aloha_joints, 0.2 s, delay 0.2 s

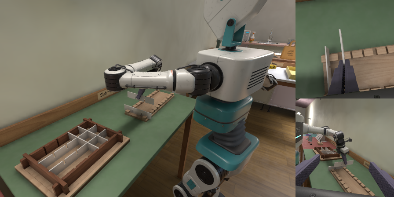R joints -19 55 44 123 -36 75 -55, 325 -237 325, 23 97 -7, 97 -23 3, 128. L joints 86 47 -86 123 -116 95 94, 471 209 107, 39 15 -91, 35 -94 0, 3. Torso joints 380. Base. Camera -266 721 538, 70 -56 -44, -61 -79 2
[1.496, 0.826, -1.496, 2.141, -2.032, 1.654, 1.644, 0.02, -0.326, 0.965, 0.764, 2.145, -0.621, 1.302, -0.968, 1.00, 0.380, 0.000, 0.000, 0.000]

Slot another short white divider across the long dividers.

[1.458, 1.215, -1.456, 2.214, -2.018, 1.515, 1.369, 0.00, -0.326, 0.965, 0.765, 2.146, -0.622, 1.302, -0.967, 1.00, 0.380, 0.000, 0.000, 0.000]
